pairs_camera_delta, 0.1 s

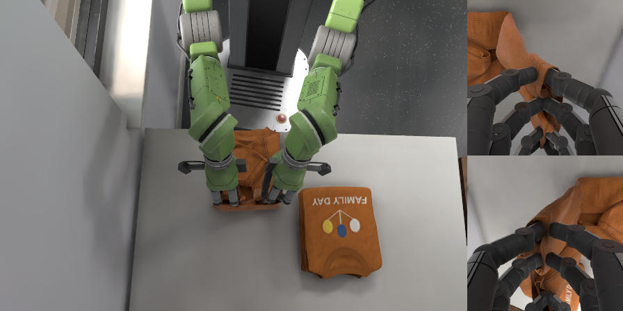R -15 93 985, 10 58 81, -1 -81 58, 0, tips 19 -5 146, 18 11 146, -18 6 148, -18 -10 148. L 92 92 984, -22 57 79, 1 81 -59, 0, tips 19 2 146, 18 -14 146, -18 -6 148, -18 4 148. Base. Camera 1203, 0 -25 -97

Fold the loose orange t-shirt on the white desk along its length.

R: position x=-1 y=+20 z=+0 rotation rx=-0.4 ry=-0.1 rz=-0.5 thumb thumb_x=+0 thumb_y=+24 thumb_z=-14 index index_x=+0 index_y=-34 index_z=-20 middle middle_x=+0 middle_y=-36 middle_z=-24 ring ring_x=+0 ring_y=+36 ring_z=-24 | L: position x=+0 y=+19 z=+0 rotation rx=-0.4 ry=-0.1 rz=-0.5 thumb thumb_x=+0 thumb_y=-23 thumb_z=-15 index index_x=+0 index_y=+34 index_z=-19 middle middle_x=+0 middle_y=+36 middle_z=-25 ring ring_x=+0 ring_y=-36 ring_z=-26 | base forward=+0 left=+0 turn_left=+0.0
